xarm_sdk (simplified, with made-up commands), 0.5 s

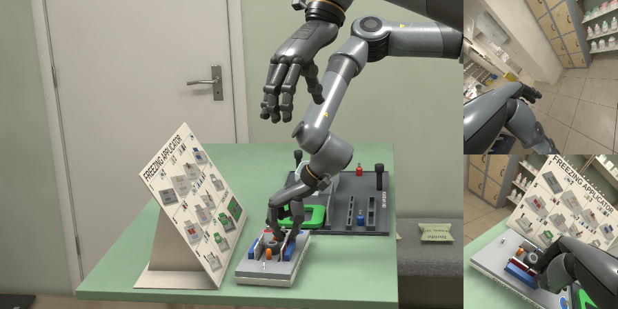R 609 -39 70, 3 1 -100, 96 -29 2, 8, tips 16 34 124, 24 58 125, 6 59 124, -13 42 58. L 602 336 462, 0 0 -100, -71 -70 0, 96, tips 17 13 122, 29 -106 123, 6 -107 125, -18 -107 121. Camera 682 1517 748, 2 -96 -29, -100 0 -7
right.set_servo_cartesian([608.7, -38.5, 70.2, 178.6, -0.9, 72.9])
right.set_gripper_position(70)
right.move_thumb(16.2, 34.1, 123.8)
right.move_index(24.4, 57.8, 125.3)
right.move_middle(5.6, 59.2, 124.5)
right.move_ring(-13.4, 41.7, 57.5)
left.set_servo_cartesian([601.8, 336.4, 462.4, 179.9, 0.0, -45.2])
left.set_gripper_position(850)
left.move_thumb(16.9, 12.6, 122.0)
left.move_index(29.1, -106.0, 123.5)
left.move_middle(5.6, -106.9, 124.6)
left.move_ring(-18.0, -107.0, 121.0)

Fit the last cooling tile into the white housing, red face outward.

right.set_servo_cartesian([608.8, -38.5, 70.2, 178.6, -0.9, 72.9])
right.set_gripper_position(165)
right.move_thumb(17.2, 29.3, 123.8)
right.move_index(25.3, 65.2, 125.2)
right.move_middle(5.6, 63.4, 124.4)
right.move_ring(-13.2, 40.0, 66.3)
left.set_servo_cartesian([601.8, 336.6, 462.4, 179.9, 0.0, -45.2])
